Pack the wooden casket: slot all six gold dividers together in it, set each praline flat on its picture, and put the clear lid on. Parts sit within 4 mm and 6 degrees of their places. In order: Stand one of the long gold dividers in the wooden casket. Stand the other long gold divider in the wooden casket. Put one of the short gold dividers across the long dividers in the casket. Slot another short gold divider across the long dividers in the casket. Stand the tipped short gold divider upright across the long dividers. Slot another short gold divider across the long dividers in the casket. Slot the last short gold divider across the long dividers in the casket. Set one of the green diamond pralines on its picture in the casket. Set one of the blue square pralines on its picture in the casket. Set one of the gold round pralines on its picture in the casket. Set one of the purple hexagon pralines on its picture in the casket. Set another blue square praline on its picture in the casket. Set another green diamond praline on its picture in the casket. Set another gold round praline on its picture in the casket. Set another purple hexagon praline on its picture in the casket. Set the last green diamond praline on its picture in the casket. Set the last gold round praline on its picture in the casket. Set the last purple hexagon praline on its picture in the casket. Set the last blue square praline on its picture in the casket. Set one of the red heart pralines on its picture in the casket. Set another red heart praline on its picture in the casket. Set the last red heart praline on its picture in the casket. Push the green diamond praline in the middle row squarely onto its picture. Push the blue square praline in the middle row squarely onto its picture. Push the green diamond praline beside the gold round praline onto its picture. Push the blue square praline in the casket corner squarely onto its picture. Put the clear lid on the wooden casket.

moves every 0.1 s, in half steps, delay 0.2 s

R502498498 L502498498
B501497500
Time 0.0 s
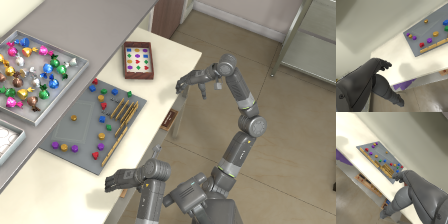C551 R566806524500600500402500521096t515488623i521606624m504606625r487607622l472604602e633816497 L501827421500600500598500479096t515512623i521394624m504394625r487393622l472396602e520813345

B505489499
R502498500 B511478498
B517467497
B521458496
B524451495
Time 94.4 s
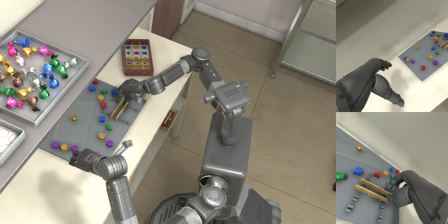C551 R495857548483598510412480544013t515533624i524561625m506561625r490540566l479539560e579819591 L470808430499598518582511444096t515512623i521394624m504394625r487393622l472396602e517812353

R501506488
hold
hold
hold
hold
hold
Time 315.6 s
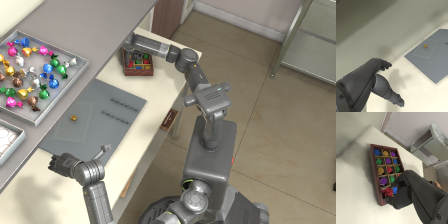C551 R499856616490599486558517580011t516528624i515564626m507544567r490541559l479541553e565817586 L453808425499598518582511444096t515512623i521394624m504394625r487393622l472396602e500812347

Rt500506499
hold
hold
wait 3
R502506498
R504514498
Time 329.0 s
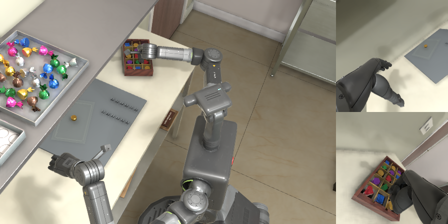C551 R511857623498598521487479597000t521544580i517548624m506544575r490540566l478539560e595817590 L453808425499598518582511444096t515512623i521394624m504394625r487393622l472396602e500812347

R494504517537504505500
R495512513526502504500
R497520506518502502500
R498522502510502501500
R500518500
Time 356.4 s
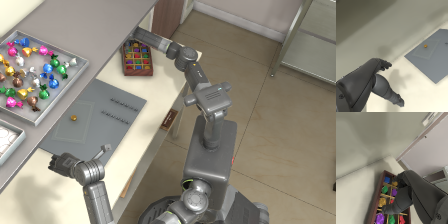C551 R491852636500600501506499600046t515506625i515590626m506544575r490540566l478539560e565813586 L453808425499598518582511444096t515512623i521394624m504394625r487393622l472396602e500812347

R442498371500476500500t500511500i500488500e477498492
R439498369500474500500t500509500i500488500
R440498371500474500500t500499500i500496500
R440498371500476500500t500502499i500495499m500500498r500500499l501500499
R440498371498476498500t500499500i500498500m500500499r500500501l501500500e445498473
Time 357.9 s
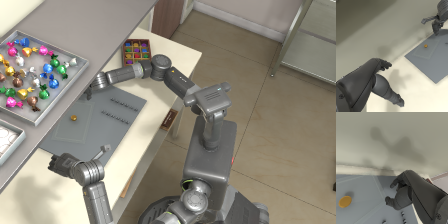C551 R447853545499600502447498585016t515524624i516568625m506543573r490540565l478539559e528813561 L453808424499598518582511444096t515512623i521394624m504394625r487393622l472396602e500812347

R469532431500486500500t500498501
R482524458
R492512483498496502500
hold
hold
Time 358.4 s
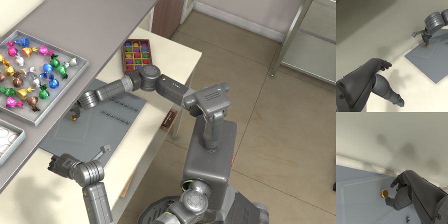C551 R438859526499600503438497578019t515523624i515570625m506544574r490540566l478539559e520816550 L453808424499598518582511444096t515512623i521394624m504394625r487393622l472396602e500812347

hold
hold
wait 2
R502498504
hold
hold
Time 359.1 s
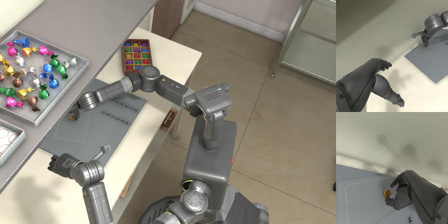C551 R438859526499600502437498578019t515523624i515570625m506544574r490540566l478539559e520816551 L453808424499598518582511444096t515512623i521394624m504394625r487393622l472396602e500812347

hold
R504498502
hold
hold
R502498502
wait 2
R504506500500498500500
R504516500500496500500
R504522502
R502518504500498500500
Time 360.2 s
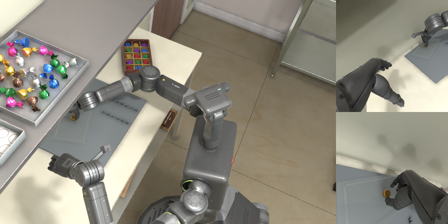C551 R438860526499600502436498577019t515523624i515570625m506544574r490540566l478539559e521817551 L453808424499598518582511444096t515512623i521394624m504394625r487393622l472396602e500812347

R502514502
R502510502
hold
hold
hold
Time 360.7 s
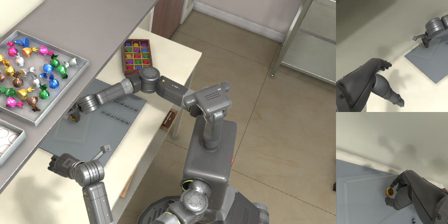C551 R438865526499600502435498576019t515523624i515570625m506544574r490540566l478539559e521819552 L453808424499598518582511444096t515512623i521394624m504394625r487393622l472396602e500812347

Rt500506500i500496500
hold
Rt500506500
Rt500505500i500496500
Rt500500499i500496500
Rt500503499i500498499
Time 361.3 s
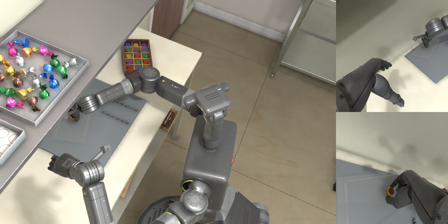C551 R438864526499600502435498576012t515529625i515567625m506544574r490540566l478539559e521819552 L453808424499598518582511444096t515512623i521394624m504394625r487393622l472396602e500812347

Rt500509498i501492498m500500498r500500498l501500499
Rt501516496i502488496m500500497r500500497l501500497
Rt501516495i502486496
Ri502485496m500500497r500500497
Rm500500497r500500497l501501498
Rm500500497l501501498
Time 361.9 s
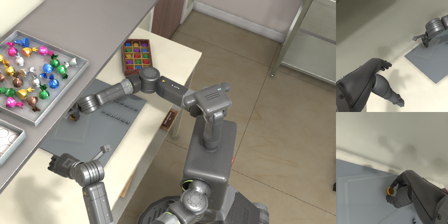C551 R438865526499600502435498576009t515531624i515566625m507544572r490540563l479539557e521819552 L453808424499598518582511444096t515512623i521394624m504394625r487393622l472396602e500812347

R502490502t502515496m500500497r500500497l500501498
R502478502
R504458502m500500497r500501497l500500498
R506436503e500466502
R511428515m500500497r500501498l500501498e509462513
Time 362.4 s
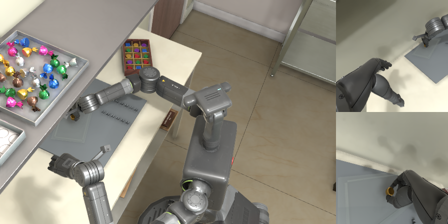C551 R438862526499600502435498576009t515530624i515565625m507544568r490540559l479540554e521817552 L453808424499598518582511444096t515512623i521394624m504394625r487393622l472396602e500812347

R521438534500498500500e521468528
R535460557500496500500m500501498r500501499
R549480578500496500500
R559494593500496500500
R562498601500496500500m500501499r499501499l500501499
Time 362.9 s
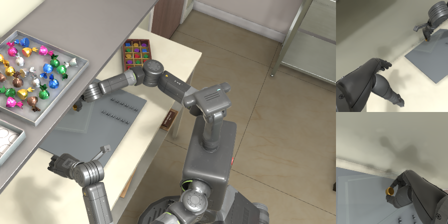C551 R443849534499600502434498575009t515530624i515565625m507544564r490541557l478541552e528811561 L453808424499598518582511444096t515512623i521394624m504394625r487393622l472396602e500812347

R562498601500494500500e581502573
R562496599e582500565
R564496600500496500500e588502560
R564496600500496500500e587506552
R564498600500494500500e589506546
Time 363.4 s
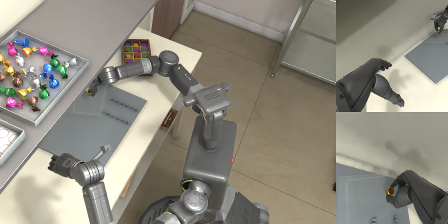C551 R458849558498600502431497573010t515530624i515565625m507546563r490542556l478542551e547813578 L453808424499598518582511444096t515512623i521394624m504394625r487393622l472396602e500812347

R562498599500494500500e586506538
R562496601e585506532
R563496598500496500500e585504526
R563496598500494500500
R564496600
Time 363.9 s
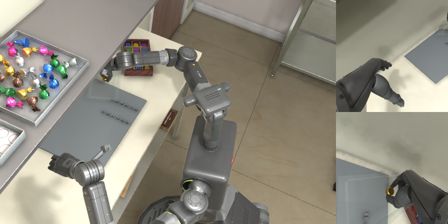C551 R474849585498600502428497570010t515530624i515565625m507546563r490542556l478542551e569814587 L453808425499598518582511444096t515512623i521394624m504394625r487393622l472396602e500812347

R562498601500496500500
R562496599500496500500
R563496598500494500500
R563496598
R562496599500496500500
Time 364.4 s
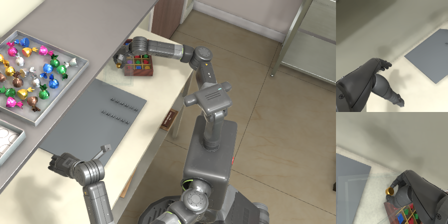C551 R488849608498600501425498567010t515530624i515565625m507546563r490542556l478542551e587815590 L453808425499598518582511444096t515512623i521394624m504394625r487393622l472396602e500812347

R562496599502496500500
R559500591502494500500
R554508581t500515495r500501500
R540512563
R528512542500498500500
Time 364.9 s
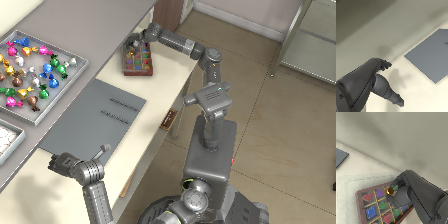C551 R503850632499600502423498563010t515530624i515565625m507546563r490542556l478542551e596816590 L453808425499598518582511444096t515512623i521394624m504394625r487393622l472396602e500812347

R516508521
R507500507
hold
hold
R502496496
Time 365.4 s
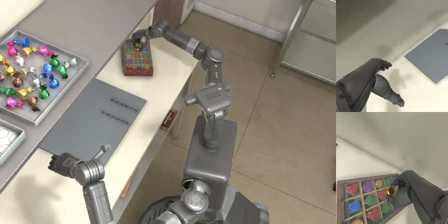C551 R508853640499600501422498562010t514531624i515565625m507546563r490543556l478542551e597816590 L453808425499598518582511444096t515512623i521394624m504394625r487393622l472396602e500812347

hold
hold
hold
hold
Rt502514496i503485495
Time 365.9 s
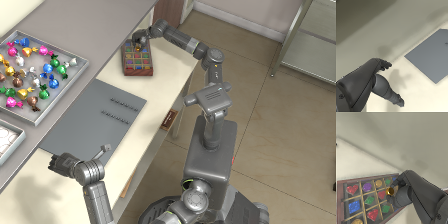C551 R508853640499600501422498562010t514531624i515565625m507546563r490543556l478542551e597816590 L453808425499598518582511444096t515512623i521394624m504394625r487393622l472396602e500812347

hold
hold
hold
hold
R499494494
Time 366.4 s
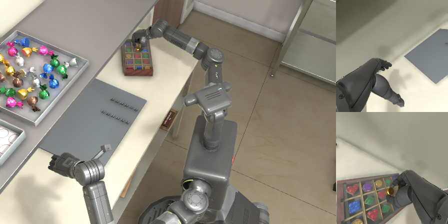C551 R508853640499600501422498562010t515530624i516565625m507546563r490543556l478542551e597816590 L453808425499598518582511444096t515512623i521394624m504394625r487393622l472396602e500812347

hold
hold
hold
hold
hold
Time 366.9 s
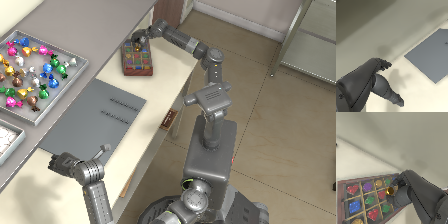C551 R507852640499600501422498562010t515530624i516565625m507546563r490543556l478542551e597816590 L453808425499598518582511444096t515512623i521394624m504394625r487393622l472396602e500812347

hold
R504498496504504500500
R504502496506508499500
R506508495506508499500t503515496
R504510496
R504510498502502500500
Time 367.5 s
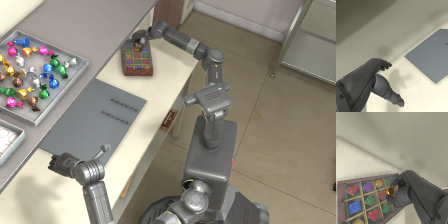C551 R508853639499600504424497565010t515530624i516565625m507546563r490543556l478542551e598816590 L453808425499598518582511444096t515512623i521394624m504394625r487393622l472396602e500812347

R502508498
R502506498
R500506496
R500506496
R500508498
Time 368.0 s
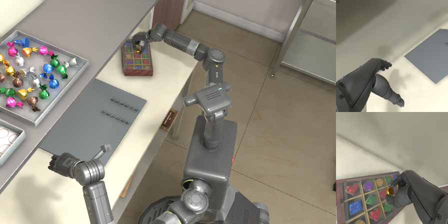C551 R508856639499600505425496566010t516530624i516565625m507546563r490543556l478542551e599816590 L453808425499598518582511444096t515512623i521394624m504394625r487393622l472396602e500812347

R500508498
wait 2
R500502498
R502496498
R500494498500496500500
R500496500500494500500
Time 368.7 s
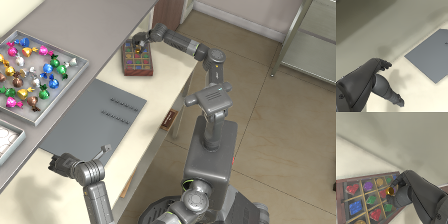C551 R508856639499600505425496566010t516530624i516565625m507546563r490543556l478542551e598817590 L453808425499598518582511444096t515512623i521394624m504394625r487393622l472396602e500812347

R500496498500500500500
R500496496500508500500
R499494494502504500500
R503496494502494500500
R506496497500498500500
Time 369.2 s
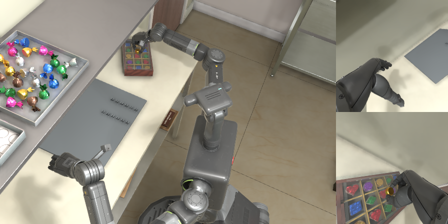C551 R508856639499600505425496567010t516530624i516565625m507546563r490543556l478542551e598817590 L453808425499598518582511444096t515512623i521394624m504394625r487393622l472396602e500812347

R506496499500506500500
R500496500500502500500
R496496498500494500500
R496496496500498500500
R499496494500508500500
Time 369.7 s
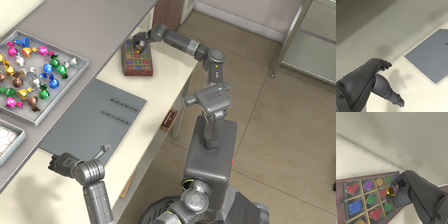C551 R508856640500600505424496565010t516530624i516565625m507546563r490543556l478542551e598817590 L453808425499598518582511444096t515512623i521394624m504394625r487393622l472396602e500812347

R505496493500502500500
R508496497500494502500
R506496501502498502500
R502496502502508500500
R498496498500506500500
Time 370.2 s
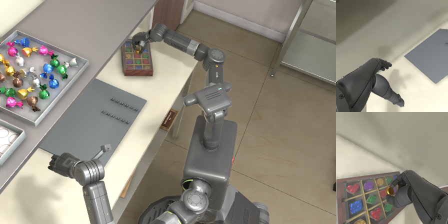C551 R508856640499600505425496566010t516530624i516565625m507546563r490543556l478542551e599817590 L453808425499598518582511444096t515512623i521394624m504394625r487393622l472396602e500812347

R498496496500498500500
R500498496
R502502496
R502504496
R502504498
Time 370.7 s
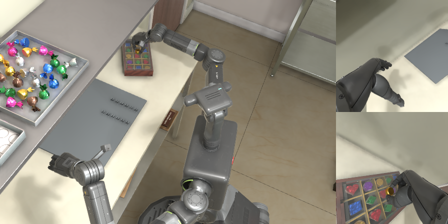C551 R508857639499600505425496566010t515530624i516565625m507546563r490543556l478542551e599817590 L453808425499598518582511444096t515512623i521394624m504394625r487393622l472396602e500812347

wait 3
R500496498t502508498i501493498
Rt501500500i500499500
R500494498t500499500i500501500
R502492498t500498500i500501500
Rt500498500i500502500
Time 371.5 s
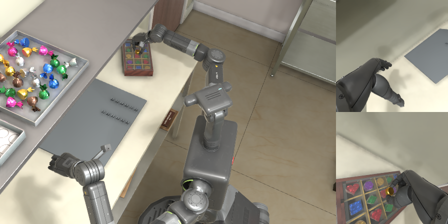C551 R508857639499600505425496566012t515529625i516566625m507546563r490543556l478542551e598817590 L453808425499598518582511444096t515512623i521394624m504394625r487393622l472396602e500812347

R502490498t500498500i500503500
R502480498t500490500i500509500m500499504r500498503l501498502
R504466496t500490500i499509500m500498507r500497504l500499502
R513444491i499506500m500498507r500498507l500499504
R529426483498498500500m499499507l500499503
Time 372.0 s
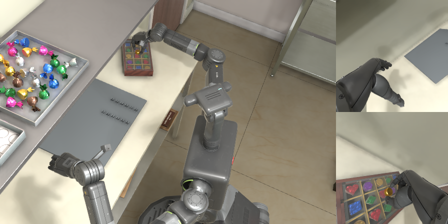C551 R508854639499600505425496566024t515521625i516574625m507544566r490541558l478541552e598816590 L453808425499598518582511444096t515512623i521394624m504394625r487393622l472396602e500812347

R558412472496498500500r500500504l501497504
R583416462494500499500t500499500m500500503r500500502l501498503
R596434457m500500502r500500502l501499504e575498485
R592456457496500498500r500500502e575508483
R571478467496500498500e557512487
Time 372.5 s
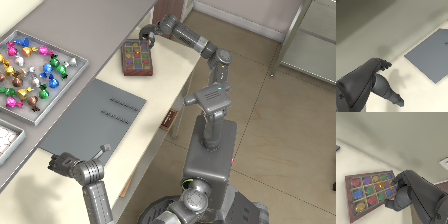C551 R523836633499600503425498566028t515517624i515576625m506543573r490540565l479538558e610815588 L453808425499598518582511444096t515512623i521394624m504394625r487393622l472396602e500812347

R546490478
R521498488
R508500495498500500500
hold
hold
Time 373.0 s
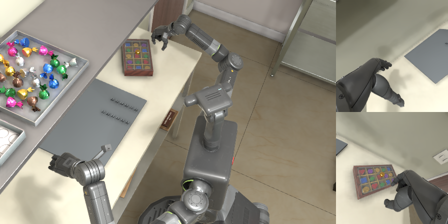C551 R533834628500600501425499566028t515517624i515576625m506543574r490540566l479539559e619816585 L453808425499598518582511444096t515512623i521394624m504394625r487393622l472396602e500812347

hold
hold
hold
hold
hold
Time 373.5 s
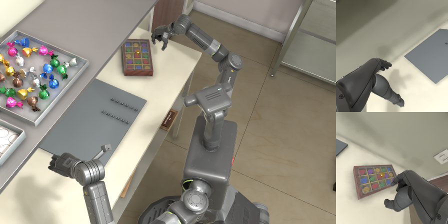C551 R533833628499600500425499566028t515517624i515576625m506543574r490540566l479539560e619816585 L453808425499598518582511444096t515512623i521394624m504394625r487393622l472396602e500812347

hold
hold
hold
hold
hold
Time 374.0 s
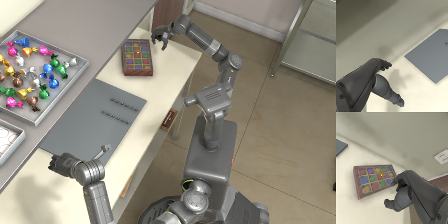C551 R533833628499600500425499566028t515517624i515576625m506543574r490540566l479539560e619816585 L453808425499598518582511444096t515512623i521394624m504394625r487393622l472396602e500812347

done
